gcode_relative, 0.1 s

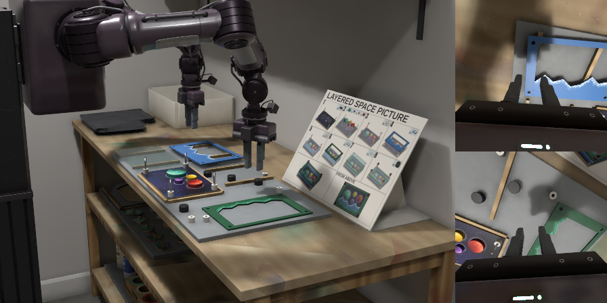R 523 -113 97, 0 0 -100, 52 -86 0, 26. L 545 390 97, 0 0 -100, 7 -100 0, 33. Base. Camera -229 -1536 609, 41 87 -28, 90 -43 0

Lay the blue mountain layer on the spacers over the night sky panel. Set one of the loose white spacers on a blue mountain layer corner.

T1 G91 G1 X17.5 Y-4.7 Z0.1 A0.0 B0.4 C-0.5 S26.2
